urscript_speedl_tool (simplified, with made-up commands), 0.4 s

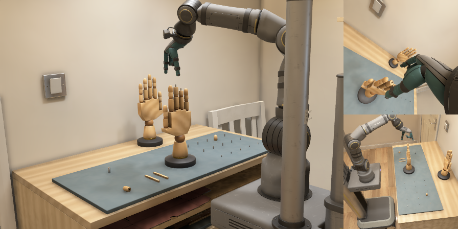R -3 137 1304, -1 100 0, -44 -1 90, 51, tips 13 -4 105, 15 83 106, 5 35 64. Base. Camera 474, -1 21 98, 100 3 0

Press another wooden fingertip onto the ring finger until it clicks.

speedl(in_tool([0.007, -0.006, 0.000, 0.00, 0.00, -0.04]), a=5)
rq_move(86)
set_thumb([0.000, 0.023, 0.003])
set_index([-0.002, -0.017, 0.003])
set_middle([0.000, 0.000, 0.000])
set_base([0.000, 0.000, 0.000])
